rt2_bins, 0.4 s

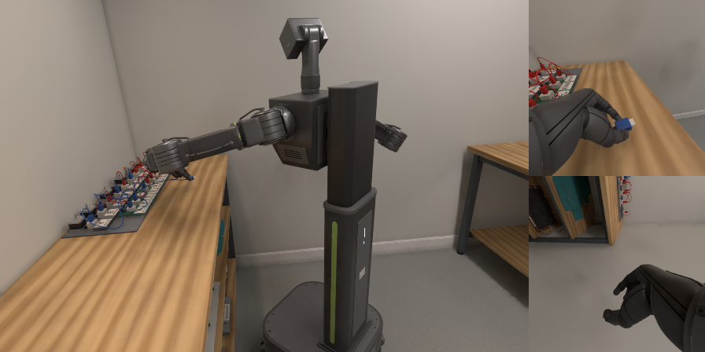R 345 -496 138, 51 -52 -68, 78 61 12, 17, tips 13 19 104, 13 60 105, 5 36 62, -8 34 55, -18 33 50. L 554 194 55, -36 -50 -78, -81 59 0, 6, tips 13 -26 105, 13 -52 106, 6 -37 58, -8 -33 52, -18 -33 47. Base. Camera -546 923 526, 63 -69 -36, -76 -65 -6

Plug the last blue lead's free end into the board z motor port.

0 128 128 128 128 128 128 204 128 128 128 128 128 128 128 128 128 128 128 128 128 128 128 127 131 148 141 118 126 255 128 125 127 128 131 127 128 128 127 128 127 127 128 127 127 128 128 128
